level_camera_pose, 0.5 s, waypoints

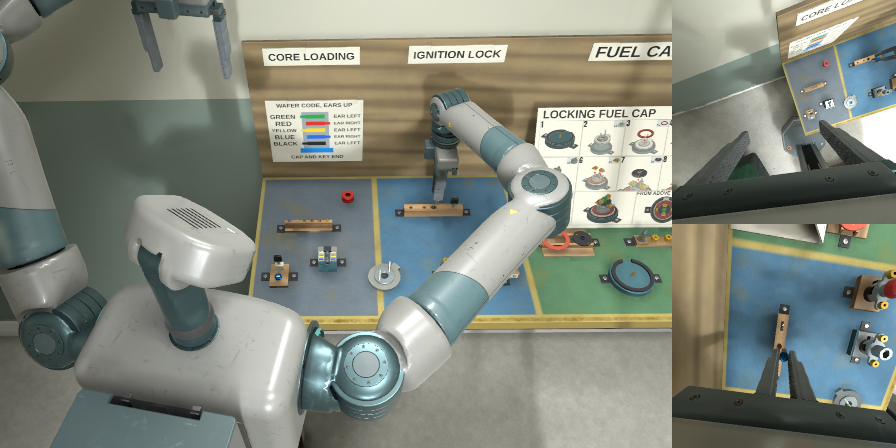R 230 1043 1008, 0 100 0, -1 0 -100, 16. L -286 633 949, 0 100 0, 98 0 -19, 128. Base. Camera 1133, -2 75 66, 100 2 0
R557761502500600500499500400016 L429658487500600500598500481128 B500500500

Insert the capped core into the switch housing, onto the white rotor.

R564747458500600500499500400000
